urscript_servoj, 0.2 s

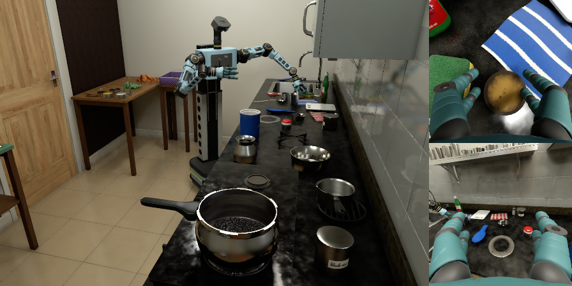R joints 25 36 -3 111 -82 58 -126, 539 -146 333, 48 87 -7, 87 -49 -5, 112, tips 19 -66 131, 19 66 131, -19 66 131, -19 -66 131. L joints 56 107 -97 82 139 -24 48, 339 679 30, 54 9 -84, 24 -97 5, 72, tips 19 44 131, 19 -44 132, -19 -44 131, -19 44 130. Torso joints 716. Base. Camera 2372 -1340 735, -81 45 -38, 49 87 -1
servoj([0.4329, 0.6271, -0.0508, 1.9313, -1.4332, 1.0143, -2.1951]) # right
rq_move(0) # right
set_thumb([0.019, -0.066, 0.131]) # right
set_index([0.019, 0.066, 0.131]) # right
set_middle([-0.019, 0.066, 0.131]) # right
set_ring([-0.019, -0.066, 0.131]) # right
servoj([0.9767, 1.8624, -1.6985, 1.4243, 2.4259, -0.4274, 0.8398]) # left
rq_move(92) # left
set_thumb([0.019, 0.044, 0.131]) # left
set_index([0.019, -0.044, 0.132]) # left
set_middle([-0.019, -0.044, 0.131]) # left
set_ring([-0.019, 0.044, 0.130]) # left
set_torso([0.716])
set_base([0.000, 0.000, 0.0000])

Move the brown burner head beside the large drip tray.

servoj([0.4417, 0.6266, -0.0577, 1.9302, -1.4388, 1.0131, -2.1879]) # right
servoj([0.9608, 1.8458, -1.7091, 1.4278, 2.4065, -0.3879, 0.8477]) # left
rq_move(90) # left
set_ring([-0.019, 0.045, 0.131]) # left
set_torso([0.715])
